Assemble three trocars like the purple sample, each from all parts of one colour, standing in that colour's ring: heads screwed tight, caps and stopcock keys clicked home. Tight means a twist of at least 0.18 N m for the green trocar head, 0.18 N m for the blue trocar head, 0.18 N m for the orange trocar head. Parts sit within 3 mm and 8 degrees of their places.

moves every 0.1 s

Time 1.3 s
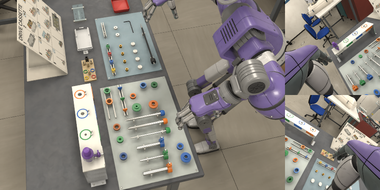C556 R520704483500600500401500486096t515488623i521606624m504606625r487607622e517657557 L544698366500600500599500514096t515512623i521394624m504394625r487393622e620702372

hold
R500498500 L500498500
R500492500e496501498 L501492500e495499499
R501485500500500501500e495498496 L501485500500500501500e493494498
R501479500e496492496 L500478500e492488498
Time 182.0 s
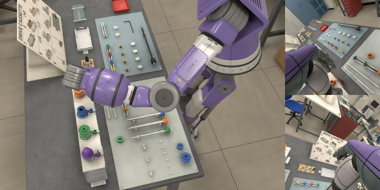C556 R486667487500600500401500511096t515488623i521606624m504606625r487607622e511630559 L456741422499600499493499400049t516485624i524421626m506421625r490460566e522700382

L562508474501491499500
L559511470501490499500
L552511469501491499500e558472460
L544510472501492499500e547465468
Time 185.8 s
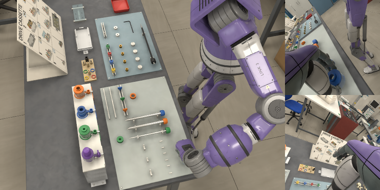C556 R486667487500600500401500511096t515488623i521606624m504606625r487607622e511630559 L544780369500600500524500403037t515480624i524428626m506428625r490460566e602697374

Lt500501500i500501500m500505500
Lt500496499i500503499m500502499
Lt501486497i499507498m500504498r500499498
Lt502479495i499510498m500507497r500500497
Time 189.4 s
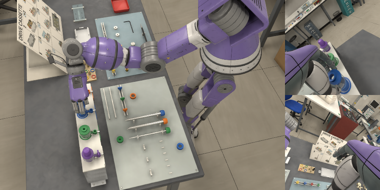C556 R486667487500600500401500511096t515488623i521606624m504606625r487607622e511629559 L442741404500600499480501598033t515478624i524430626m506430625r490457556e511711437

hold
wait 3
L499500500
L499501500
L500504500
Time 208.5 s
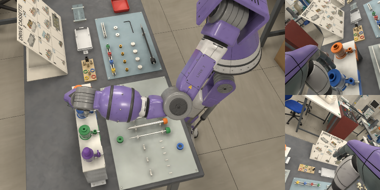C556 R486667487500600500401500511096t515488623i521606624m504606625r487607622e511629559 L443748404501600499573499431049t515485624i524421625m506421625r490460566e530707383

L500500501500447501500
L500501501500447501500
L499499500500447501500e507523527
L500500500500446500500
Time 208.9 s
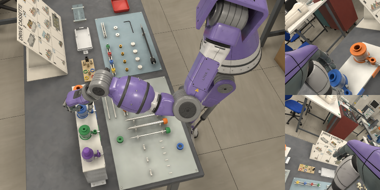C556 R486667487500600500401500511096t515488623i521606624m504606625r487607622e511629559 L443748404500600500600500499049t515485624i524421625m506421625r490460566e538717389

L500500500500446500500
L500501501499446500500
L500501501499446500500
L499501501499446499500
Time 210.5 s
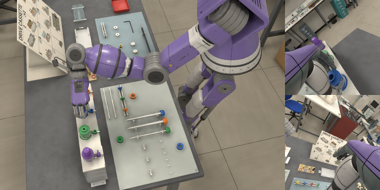C556 R486667487500600500401500511096t515488623i521606624m504606625r487607622e511629559 L442748404500600499487501599040t515481625i524426625m506426625r490460566e514714427

Li500505500m500505500
Lt500501500i500505500m500502500
Lt500498500i500501500
Lt500489498i499503499m500504498r500500499
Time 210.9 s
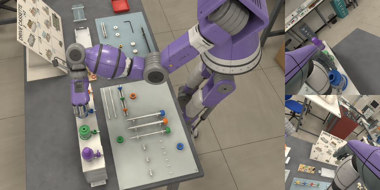C556 R486667487500600500401500511096t515488623i521606624m504606625r487607622e511629559 L442748404500600499487501599036t515481625i524430626m506429626r490460566e514714426

Lt501480495i499507498m500508497r500500497
Lt502477494i499510498m500511497
L500500499501512500500r500500497e508507489
L500500499501534500500i499511497m500512496r500500497
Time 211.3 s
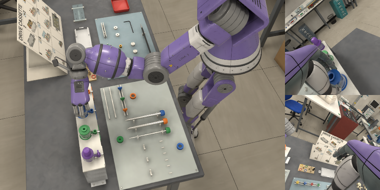C556 R486667487500600500401500511096t515488623i521606624m504606625r487607622e511629559 L442748404500600500492500600033t516477624i524430626m506429626r490460563e515715425

L500501499500552500500t501479494
L500500500500559500500r500499497
L500500500500559500500e536510454
L500500500500560500500t500478494r500499497
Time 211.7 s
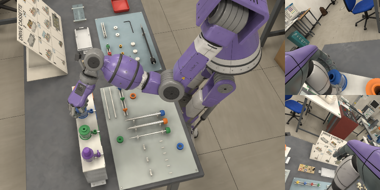C556 R486667487500600500401500511096t515488623i521606624m504606625r487607622e511630559 L442748404500600500555500583033t516478624i524431625m506430625r490459559e529723410

L500500500500559500500
L501500500501560500500
L501500500501561500500r500499499
L501500500501561500500
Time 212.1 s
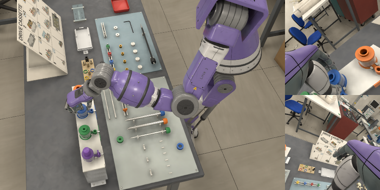C556 R486667487500600500401500511096t515488623i521606624m504606625r487607622e511630559 L443748404501600499600499504033t516478624i524431625m506430625r490458557e537718391

L500500500501559500500
L500500499502559500500
L500500499502559500500e468476497
L500500499501560500500
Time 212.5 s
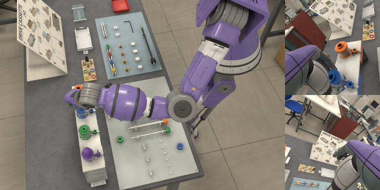C556 R486667487500600500401500511096t515488623i521606624m504606625r487607622e511629559 L443748404500600499571499430033t516478624i524431625m506430625r490458556e530707383

L500500500501559500500
L500500500501557499500
L500499500500547499500
L501499500500527500500t495478494m500509497r500499499
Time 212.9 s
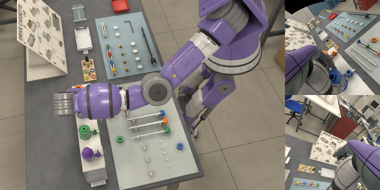C556 R486667487500600500401500511096t515488623i521606624m504606625r487607622e511629559 L443748404500600500509500400032t520478624i524430625m506431625r490458556e510695392

hold
Lt490478494m500507498
hold
Lt495487498i500507499m501504499
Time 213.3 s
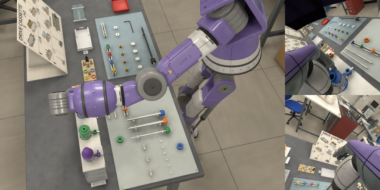C556 R486667487500600500401500511096t515488623i521606624m504606625r487607622e511629559 L443748404500600500495500400032t522478624i523430625m505432625r490457556e508693393

Lt499498500i500501500m501501500
Lt500501500i500499500m500500499
Lt500502500i500499500m500499500
Lt500502500i500498500m500498500
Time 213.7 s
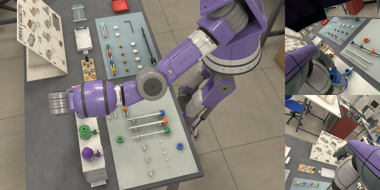C556 R486667487500600500401500511096t515488623i521606624m504606625r487607622e511629559 L443748404500600500494500400036t523480625i524428625m505430625r490457556e508693393

Lt500502500i500498500m500498500
Lt497506500i500494500m501492500r500501503
Lt495505500m501492500r500502506
Lt494503500i500496500r500503507
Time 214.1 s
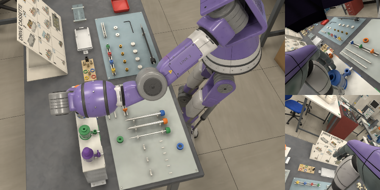C556 R486667487500600500401500511096t515488623i521606624m504606625r487607622e511629559 L443748404500600500494500400048t519485625i524422625m506422625r490459560e508693393

Lm500498500r500502506
L502495502t497500500r500501504
L507484507r500500503
L517478514
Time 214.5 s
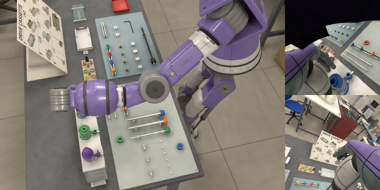C556 R486667487500600500401500511096t515488623i521606624m504606625r487607622e511629559 L445744406500600500494500400049t515486625i524422625m506421625r490460565e510694391

L532484525
L545494535500498500500
L550505540500489499500
L550514541501479499500
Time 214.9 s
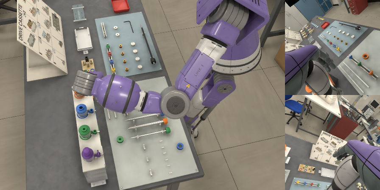C556 R486667487500600500401500511096t515488623i521606624m504606625r487607622e511629559 L462743420500600498504498400049t515485625i524422625m506421625r490460566e527705383

L549524541501467499500
L547531540501459500500e570532499
L545537539501455500500e573534514
L541540536502455501500e572535529
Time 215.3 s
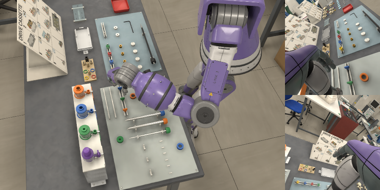C556 R486667487500600500401500511096t515488623i521606624m504606625r487607622e511630559 L481756436501600499557499418049t515485625i524422625m506421625r490460566e554718383

L535544531501458501500e568532542
L529550525501465500500e560527549
L515543514500480501500
L508537507500492500500
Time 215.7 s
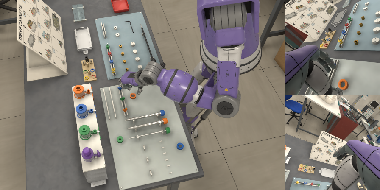C556 R486667487500600500401500511096t515488623i521606624m504606625r487607622e511629559 L491773445500600500585500448049t515485625i524422625m506421625r490460566e577728400

L502522501
hold
hold
hold
hold
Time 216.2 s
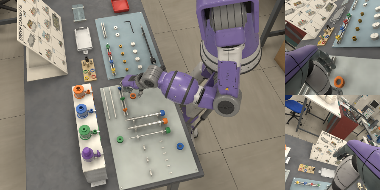C556 R486667487500600500401500511096t515488623i521606624m504606625r487607622e511630559 L491777445500600500585500448049t515485625i524422625m506421625r490460566e578728401

hold
L499507500t500496500i500503500m501503500
L499513500t500495500i500505500m501505500
L500516500t500495500i500505500
L500514499i500501500m500501500
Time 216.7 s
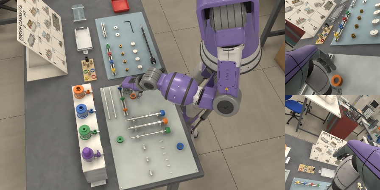C556 R486667487500600500401500511096t515488623i521606624m504606625r487607622e511630559 L491781445500600500585500448041t515481625i524426625m507425625r490460566e578729402

L500509499t500491498i500504499m499504499r500500499
Lt500498500i500501500m500501500r501500500
Lt500493499i500504500m500504500r500500499
Lt499503501i500499501m500500501r500500501
Lt499504500i500499500
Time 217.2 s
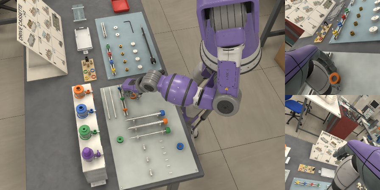C556 R486667487500600500401500511096t515488623i521606624m504606625r487607622e511630559 L491783445500600500585500448032t515475624i524429625m506429625r490460565e578729402

Lt499506500i500498500
Lt500505500i500498500m500499500
Li500499500m500498500
Lt500498500i500503500m500503500
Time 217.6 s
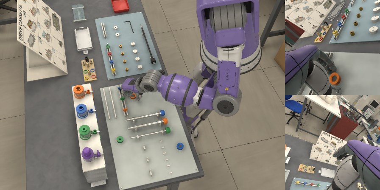C556 R486667487500600500401500511096t515488623i521606624m504606625r487607622e511630559 L491783445500600500585500448039t515481624i524427625m506428625r490460566e578729402

Lt500495500i500505500m500505500
hold
Lt500495500i500505500m500505500
Lt500496500i500505500m500505500
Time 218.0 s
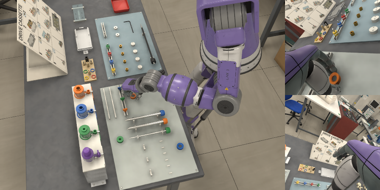C556 R486667487500600500401500511096t515488623i521606624m504606625r487607622e511630559 L491783445500600500585500448028t515477624i524433625m506434625r490460566e578729402

Lt500496500i500505500m500505500
Lt500495500i500505500m500505500
Lt500495500i500505500m500505500
Lt500499500i500506500m500500499
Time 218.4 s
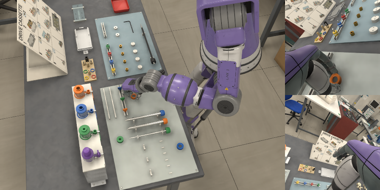C556 R486667487500600500401500511096t515488623i521606624m504606625r487607622e511630559 L491783445500600500585500448022t515475625i524438626m506439626r490460566e578729402

Lt500495499i500502499m500501499r500500499
L500500500t501492498i499502499m500502499r500500497
L500492500m500503499
L499481500t501492499i499504499m500504499r500500497
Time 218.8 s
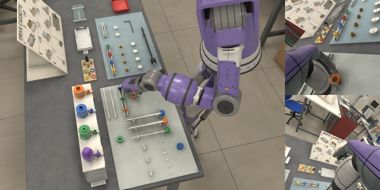C556 R486667487500600500401500511096t515488623i521606624m504606625r487607622e511630559 L491781445500600500585500448021t515474624i524438626m506438625r490460564e578729402

L495465499r500500497
L489453498
L478447495r500499498
L469449493e459500496
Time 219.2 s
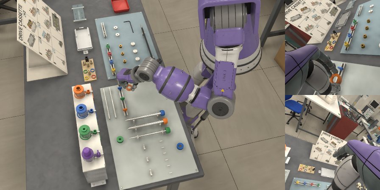C556 R486667487500600500401500511096t515488623i521606624m504606625r487607622e511629559 L485762443500600500585500448021t515474625i524438626m506439625r490459561e572728398

L460450491e450498498
L456455489t501494499i500503499m500502499r500499499e445495499
L452460487
L449466485
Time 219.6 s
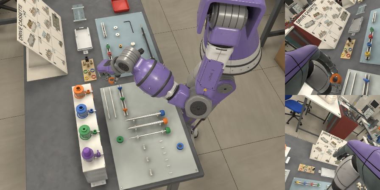C556 R486667487500600500401500511096t515488623i521606624m504606625r487607622e511630559 L469747439500600500585500448021t515474625i524438626m506439625r490458560e551726398

L444473481m500503499r500500501
L444484479
L446494478
L454501480t500493498i499504499
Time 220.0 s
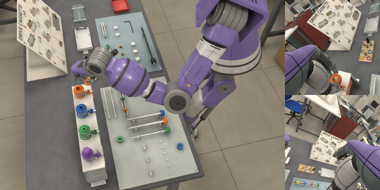C556 R486667487500600500401500511096t515488623i521606624m504606625r487607622e511630559 L444739430501600501585500448021t515474625i524438626m507439625r490458560e531718398

L468507486r500500499
L482510492
L493509497
Lt501494499
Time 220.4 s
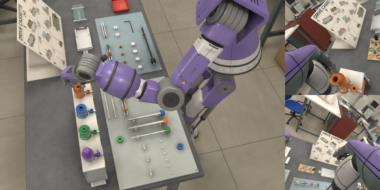C556 R486667487500600500401500511096t515488623i521606624m504606625r487607622e511630559 L437742427500600501585500448021t515474624i524438626m507439625r490458560e525715399

Li499503499
hold
Lr500500501
hold
hold
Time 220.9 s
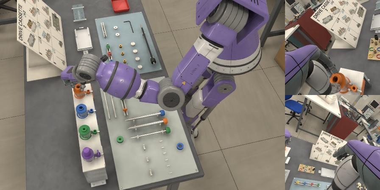C556 R486667487500600500401500511096t515488623i521606624m504606625r487607622e511630559 L437742427500600500585500448021t515474625i524438626m506439625r490458560e525716399

L499500501497500502500
L499500502495500503500
L499500502
hold
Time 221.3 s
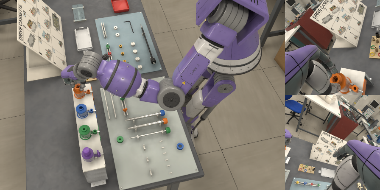C556 R486667487500600500401500511096t515488623i521606624m504606625r487607622e511630559 L437742427497600496585500448021t515474625i524438626m506439625r490458560e526716399

hold
hold
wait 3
L500503499
L500506499
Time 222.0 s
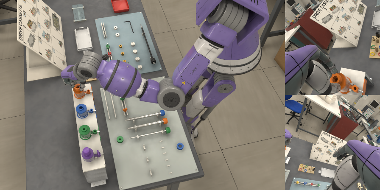C556 R486667487500600500401500511096t515488623i521606624m504606625r487607622e511630559 L437743427497600496585500448021t515474625i524438626m506439625r490458560e526716399

hold
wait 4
Lt500497500i500502500m500502500
Lt501500500i500501500m500501500
Lt500501500i500499500m500499500
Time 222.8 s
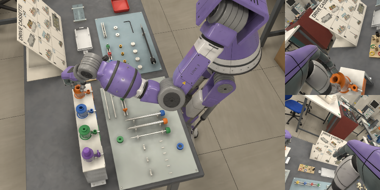C556 R486667487500600500401500511096t515488623i521606624m504606625r487607622e511630559 L437743427497600496585500448022t515475625i524438626m507439626r490458560e526716399

L500501500t500502500i500498500m500498500
Lt500502500i500497500m500497500
Lt500503500i500497500m500497500
Lt500506500i500491500m500490500r500501502
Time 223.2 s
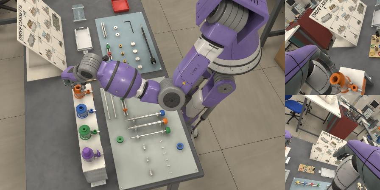C556 R486667487500600500401500511096t515488623i521606624m504606625r487607622e511630559 L437743427497600496585500448027t515478625i524435626m507436626r490458560e526716399

Lt500503500r500501504
Lt500500499r500501504
hold
Lt500499500r500500502
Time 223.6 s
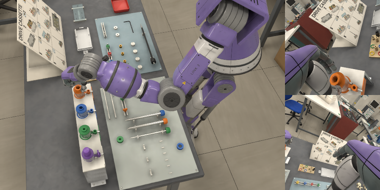C556 R486667487500600500401500511096t515488623i521606624m504606625r487607622e511630559 L437743427497600496585500448038t515479624i524427626m507427626r490460565e526716399

hold
L500496500
L500490500
L500488500
hold
